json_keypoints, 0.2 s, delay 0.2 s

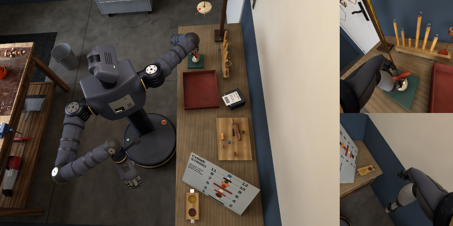R 497 -73 1263, 0 0 -100, 100 0 0, 96, tips 15 -12 123, 21 106 124, 4 106 125, -13 107 122, -28 104 102. L -230 631 904, 40 14 -91, 32 -95 0, 15, tips 15 -25 125, 15 -68 125, 6 -43 72, -10 -41 63, -21 -39 59. Camera 783 125 2424, -39 7 -92, 43 90 -12
{"right": {"points": [496.7, -73.4, 1382.8, 438.6, -73.5, 1262.8, 554.6, -73.5, 1262.7], "thumb": [14.9, -12.0, 123.1], "index": [21.1, 105.6, 124.2], "middle": [3.9, 106.2, 125.3], "ring": [-12.5, 106.7, 121.6], "little": [-28.1, 104.4, 102.2]}, "left": {"points": [-278.4, 614.2, 1012.6, -224.6, 614.0, 903.9, -235.8, 647.4, 904.0], "thumb": [15.2, -25.3, 124.7], "index": [15.1, -68.1, 125.3], "middle": [6.5, -43.1, 72.4], "ring": [-9.7, -40.9, 62.9], "little": [-21.4, -38.9, 58.8]}}

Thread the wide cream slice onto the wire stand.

{"left": {"points": [-287.9, 611.1, 1022.8, -234.2, 611.1, 914.0, -245.3, 644.1, 914.2], "thumb": [15.5, -25.2, 124.7], "index": [14.6, -67.5, 125.7], "middle": [6.5, -43.2, 74.3], "ring": [-9.7, -39.8, 65.7], "little": [-20.8, -39.1, 58.5]}}
